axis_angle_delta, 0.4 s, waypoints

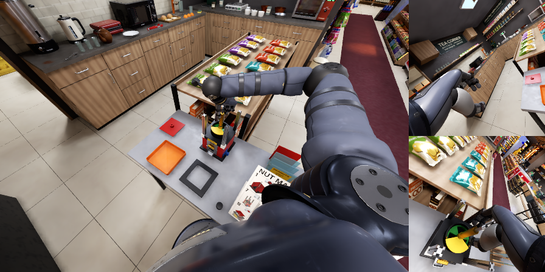R 519 -331 282, -1 0 -100, 35 -94 0, 27, tips 14 25 124, 24 68 125, 6 68 126, -10 41 59, -22 40 54. L 460 371 474, 51 -25 -82, -74 35 -57, 35, tips 15 -22 124, 24 -71 125, 7 -71 125, -10 -40 66, -22 -39 59. Base. Head -27 52. Camera 118 -33 737, 55 -28 -79, -45 -89 0

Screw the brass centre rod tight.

right position: 0.0 0.0 0.0; rotation: 0.00 -0.01 1.00 48.6; gripper: 2.8; thumb: 0.1 0.0 0.0; index: 0.0 0.1 0.0; middle: 0.1 0.0 0.0; ring: 0.0 -0.1 0.6; little: 0.0 -0.1 0.5
left position: -0.1 -0.1 0.1; rotation: 0.73 -0.67 0.16 0.1; gripper: 3.4; thumb: 0.0 0.0 0.0; index: 0.0 0.1 0.0; middle: 0.0 0.0 0.0; little: 0.1 0.0 0.0
base: 0.0 0.0 0.0
